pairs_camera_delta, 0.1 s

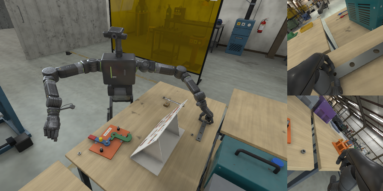R -505 255 866, -8 98 20, 42 22 -88, 21, tips 16 22 107, 17 72 108, 6 44 74, -10 40 66, -21 39 60. L 487 221 1197, -17 91 39, -85 -33 41, 16, tips 18 -25 107, 18 -67 108, 6 -45 63, -10 -42 56, -22 -42 51. Base. Camera 818, 6 -83 -56

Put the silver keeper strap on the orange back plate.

R: position x=+0 y=+0 z=+0 grip=+1 thumb thumb_x=+1 thumb_y=-1 thumb_z=+0 index index_x=+0 index_y=+0 index_z=+0 middle middle_x=+0 middle_y=+0 middle_z=-1 ring ring_x=+0 ring_y=+0 ring_z=+0 little little_x=+0 little_y=+0 little_z=+0 | L: position x=+20 y=-14 z=+23 rotation rx=+0.1 ry=+0.0 rz=+0.0 grip=-15 thumb thumb_x=+0 thumb_y=-12 thumb_z=-5 index index_x=+2 index_y=+14 index_z=-7 middle middle_x=+0 middle_y=+0 middle_z=+0 ring ring_x=+0 ring_y=-1 ring_z=-1 little little_x=+1 little_y=+1 little_z=+1 | base forward=+0 left=+0 turn_left=+0.0
